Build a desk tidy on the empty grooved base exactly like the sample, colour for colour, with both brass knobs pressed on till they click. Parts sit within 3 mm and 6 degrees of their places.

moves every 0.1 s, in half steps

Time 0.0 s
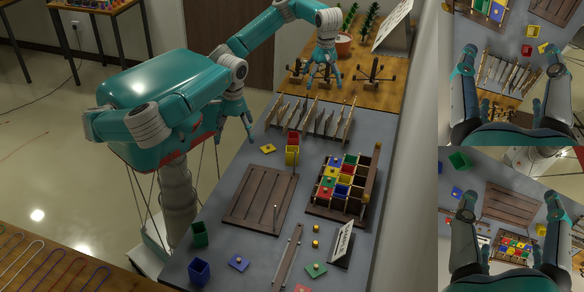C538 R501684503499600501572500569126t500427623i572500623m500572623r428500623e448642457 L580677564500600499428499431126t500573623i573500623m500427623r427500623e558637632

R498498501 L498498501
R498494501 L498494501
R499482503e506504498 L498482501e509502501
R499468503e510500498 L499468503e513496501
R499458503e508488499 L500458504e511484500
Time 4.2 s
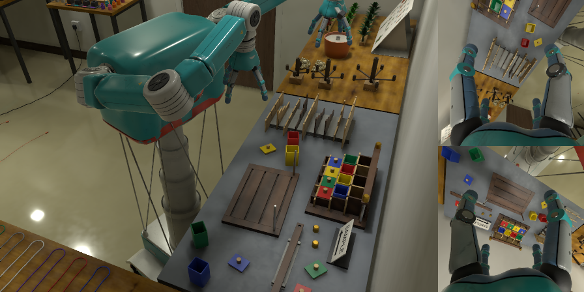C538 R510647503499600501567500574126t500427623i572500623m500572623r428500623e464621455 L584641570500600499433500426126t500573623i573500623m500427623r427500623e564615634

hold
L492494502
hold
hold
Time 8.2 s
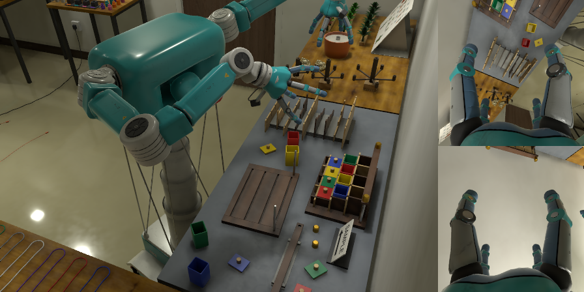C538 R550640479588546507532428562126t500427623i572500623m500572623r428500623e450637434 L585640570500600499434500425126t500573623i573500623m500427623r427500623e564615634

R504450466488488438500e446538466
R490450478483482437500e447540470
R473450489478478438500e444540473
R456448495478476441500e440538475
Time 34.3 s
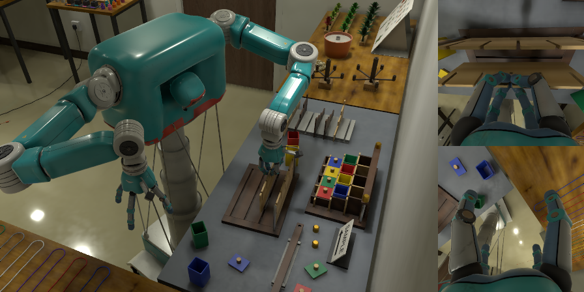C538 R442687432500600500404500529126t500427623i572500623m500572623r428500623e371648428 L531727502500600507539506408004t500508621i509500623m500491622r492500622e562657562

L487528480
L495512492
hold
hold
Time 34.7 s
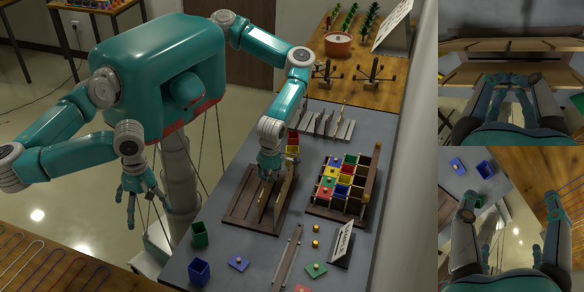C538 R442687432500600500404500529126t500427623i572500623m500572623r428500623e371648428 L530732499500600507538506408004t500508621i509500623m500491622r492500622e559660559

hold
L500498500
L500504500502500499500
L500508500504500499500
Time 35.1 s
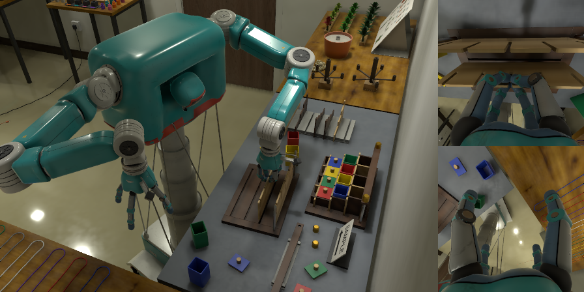C538 R442687432500600500404500529126t500427623i572500623m500572623r428500623e371648428 L530732499501600507539507408004t500508621i509500623m500491622r492500622e559660559

L500508500504500499500
L500508500t500477482i462499460m501537462r536499464
L500506500502500499500
L500506500
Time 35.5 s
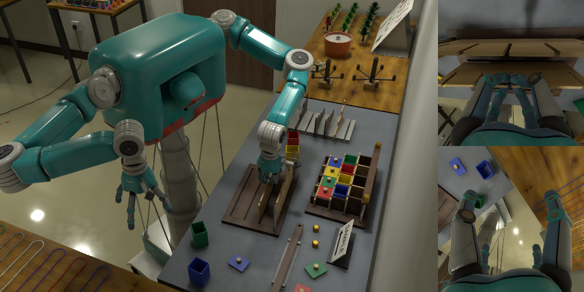C538 R442687432500600500404500529126t500427623i572500623m500572623r428500623e371648428 L530734499501600509539508408004t500508621i509500623m500491622r492500622e557661558

L500504500
L500502500
L502500499
L504500499i462499460m501537461r536499464
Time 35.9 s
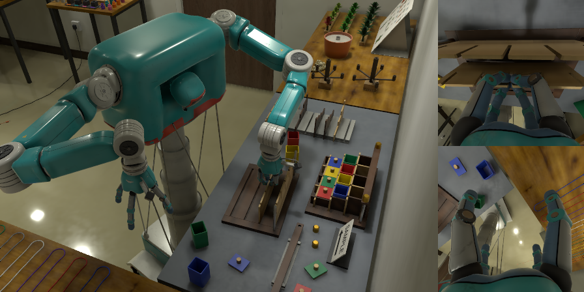C538 R442687432500600500404500529126t500427623i572500623m500572623r428500623e371648428 L531736498501600510538509408004t500508621i509500623m500491622r492500622e557662557

L504500499
hold
L497500499498500501500
L496502501
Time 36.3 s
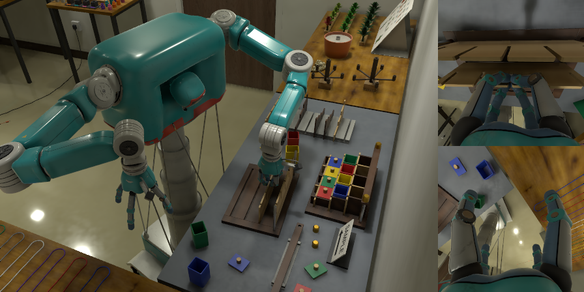C538 R442687432500600500404500529126t500427623i572500623m500572623r428500623e371648428 L531736498500600509538508408004t500508621i509500623m500491622r492500622e557663558

L497504502497500499500i462499460m501537461r536499464
L498506504496500501500i462499460m501537461r536499464
L500506507494500502500t501478483i462499460m501537461r536499464
L502504506i462499460m501537461r536499464
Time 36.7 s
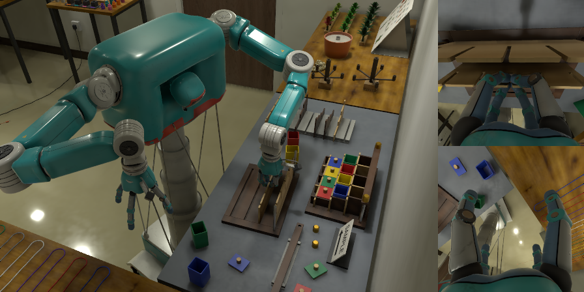C538 R442687432500600500404500529126t500427623i572500623m500572623r428500623e371648428 L530738499499600506538506408004t500508621i509500623m500491622r492500622e558664559

L501502504t501478483i462499460m501537461r536499464
L498502501t500487492i474499481m501525482r524499483
Lt500499499i497500499m500503499r503500499
Lt500501500i501500500m500499500r499500500
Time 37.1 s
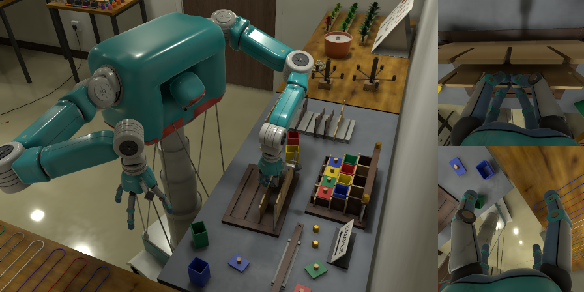C538 R442687432500600500404500529126t500427623i572500623m500572623r428500623e371648428 L531739499499600506538505408005t500509621i509500623m500491623r491500622e558664560

Lt500502500i503500500m500497500r497500500
Lt500503499i504500499m500497499r497500499
hold
Lt500502500m500498500r498500500
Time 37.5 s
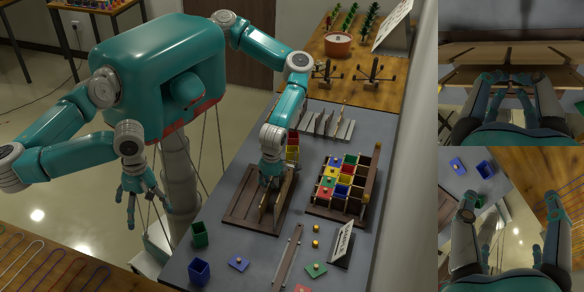C538 R442687432500600500404500529126t500427623i572500623m500572623r428500623e371648428 L531739499499600506538506408012t500513621i513500622m500487622r488500622e558664560

hold
Lm500499500
Li503500500m500498500r498500500
Lt500501501i503500500m500498500r497500500
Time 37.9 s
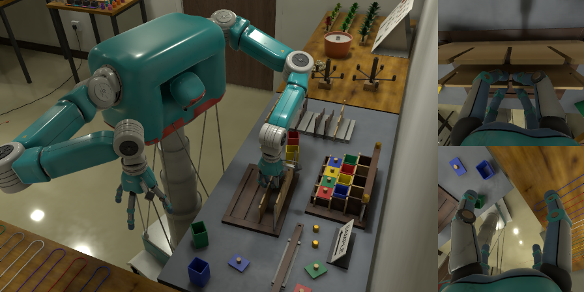C538 R442687432500600500404500529126t500427623i572500623m500572623r428500623e371648428 L531739499499600506538506408015t500514621i515500622m500486622r486500622e558664560

Lt500502502i503500501m500498501r497500501
Lm500498501
L500494500t500504501i502500501m500497501r497500501
L500490500i502500500
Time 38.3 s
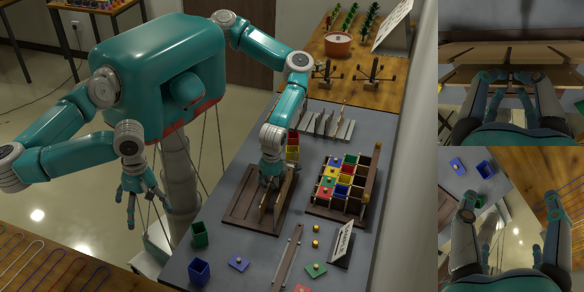C538 R442687432500600500404500529126t500427623i572500623m500572623r428500623e371648428 L531738499499600506538506408020t500517623i517500623m500483623r483500623e558664560

L498480501t500504500i503500500m500496500r496500500
L498466501
L500452500
L501438502t500501500
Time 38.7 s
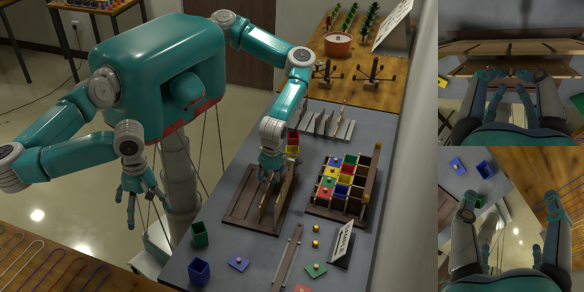C538 R442687432500600500404500529126t500427623i572500623m500572623r428500623e371648428 L531731499499600506538506408026t500520623i520500623m500480623r480500623e559660560

L501426502
L500420500
L500426500t500498499i497500499m500503499r503500499
L498442501t500492496i489500495m500511495r511500495
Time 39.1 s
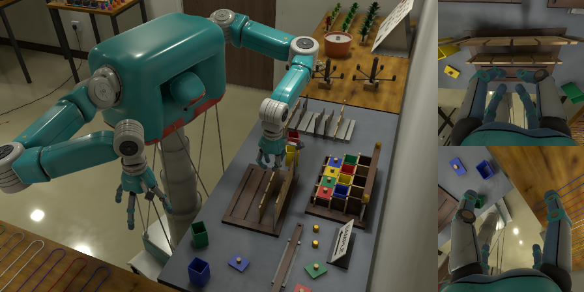C538 R442687432500600500404500529126t500427623i572500623m500572623r428500623e371648428 L531715499499600506538505408025t500519623i519500623m500481623r481500623e562652561

L498464501t500497499i496500499m500504499r504500499
L500484500t500492497i488500495m500512495r512500495
Lt500488494i483500490m500517490r517500490
Lt500503502i505500502m500495502r495500502
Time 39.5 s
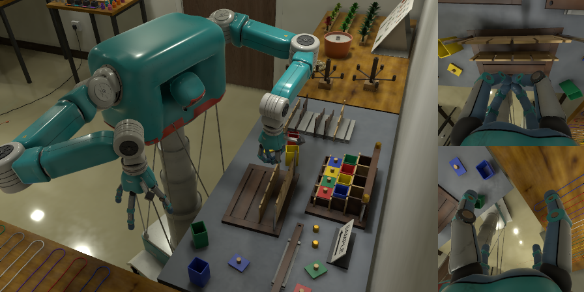C538 R442687432500600500404500529126t500427623i572500623m500572623r428500623e371648428 L531712499499600506538506408003t500509618i506500617m500493618r494500617e562649561

Li511500505m500490505r490500505
hold
hold
Li502500501 B500500507
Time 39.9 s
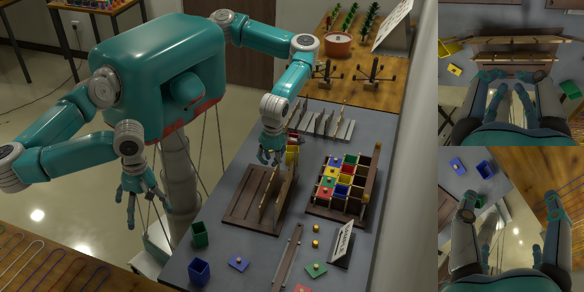C538 R442687432500600500404500528126t500427623i572500623m500572623r428500623e371648428 L531712499499600506538506408022t500518623i518500623m500483623r483500623e562649561

B500500520
R501498502 L499496503 B500500536
B500501549
L501498502 B500502560
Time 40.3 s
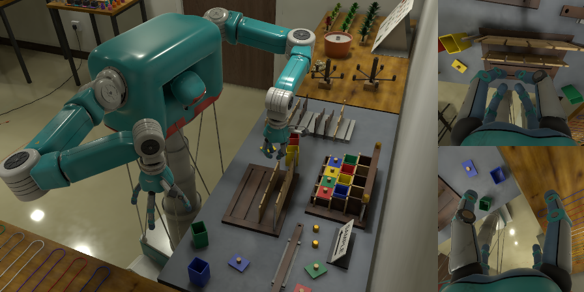C538 R456687432500600500402500517126t500427623i572500623m500572623r428500623e383648421 L536712509499600506548506413022t500518623i518500623m500482623r482500623e561649571

R503498501 B500504567
B500506570
L501498502 B500508569
B500511566
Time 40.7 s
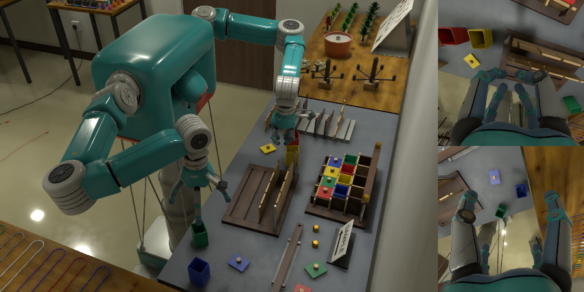C538 R481687435500600500400500497126t500427623i572500623m500572623r428500623e412648409 L544712527498600505565506424022t500518623i518500623m500482623r482500623e555649593

B500513557
B500515545
B499517531
L498496498 B499518517
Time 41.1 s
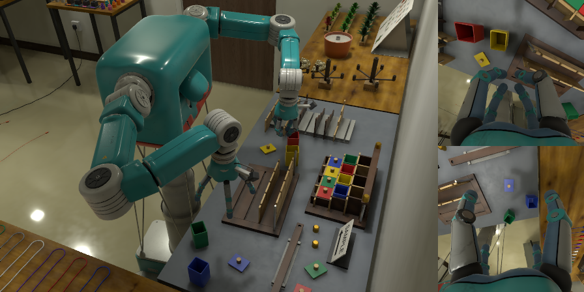C538 R495687439500600500401500485126t500427623i572500623m500572623r428500623e432648405 L546712537497600505573506432022t500518623i518500623m500482623r482500623e549649606

R494496501 L496496499
R494496501
hold
hold
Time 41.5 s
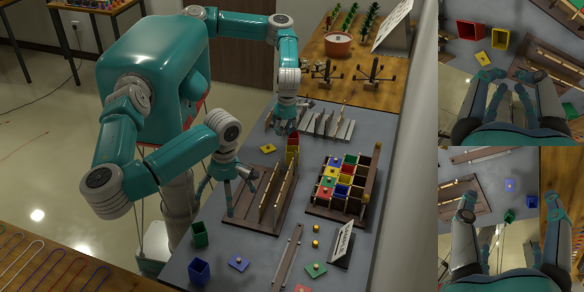C538 R494687439500600500401500484126t500427623i572500623m500572623r428500623e432648405 L546712538497600505574506433022t500518623i518500623m500482623r482500623e547649607

hold
hold
hold
hold
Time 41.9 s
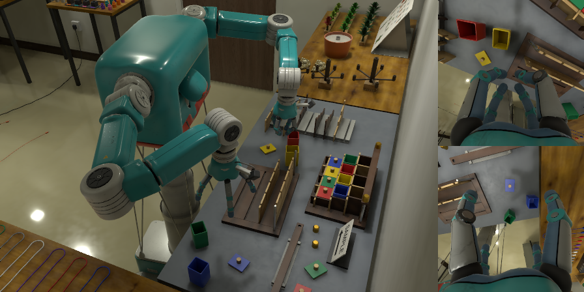C538 R495687440500600500401500484126t500427623i572500623m500572623r428500623e433648405 L545712538497600505574506433022t500518623i518500623m500482623r482500623e547649608

hold
L500500514500502500500 B500500500
L500504530500504500500
L498508559498508498500
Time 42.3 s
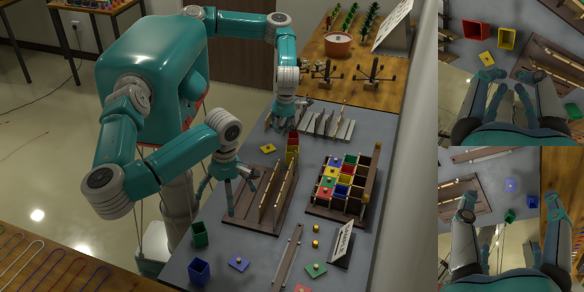C538 R495687440500600500401500483126t500427623i572500623m500572623r428500623e433648405 L545713544497600505573505432022t500518623i518500623m500482623r482500623e546649611

R496498501 L501512574498514498500
R498498498 L506518594500518500500
L503520606498518500500
L500518611498518498500
